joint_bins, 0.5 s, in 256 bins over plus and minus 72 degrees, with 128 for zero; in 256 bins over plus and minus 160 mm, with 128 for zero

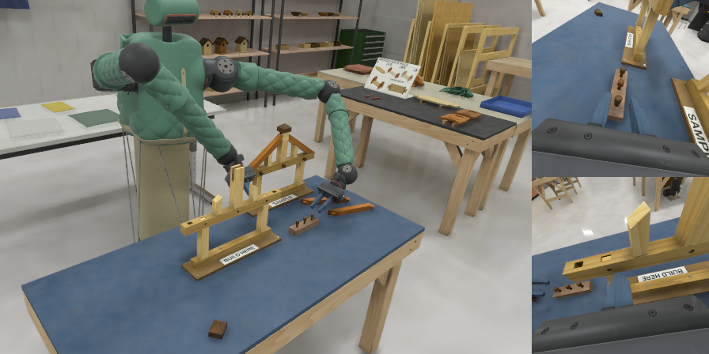R joints 110 -3 -133 119 -157 70 136, 654 197 916, 80 29 -53, 33 -94 -1, 0. L joints 45 82 -75 100 -28 43 -100, 642 489 815, 28 -82 -50, -94 -33 1, 31. Torso joints 693. Base. Camera 1867 -348 1651, -81 39 -44, 40 91 8

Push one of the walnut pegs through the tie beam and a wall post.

128 128 128 128 128 128 128 0 128 125 128 127 125 126 130 72 128 128 128 128
